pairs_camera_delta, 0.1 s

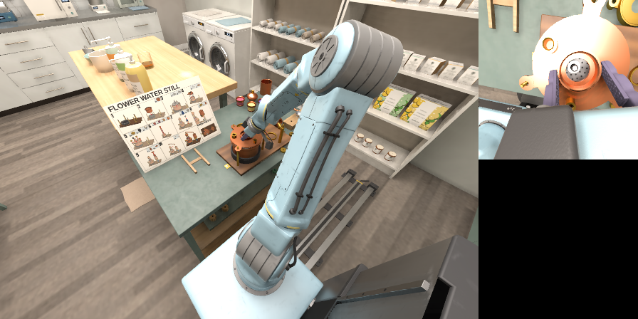R 20 -90 756, -44 38 81, 49 -66 57, 57. Base. Camera 643, 0 -66 -75

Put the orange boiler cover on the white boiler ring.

grip=+11
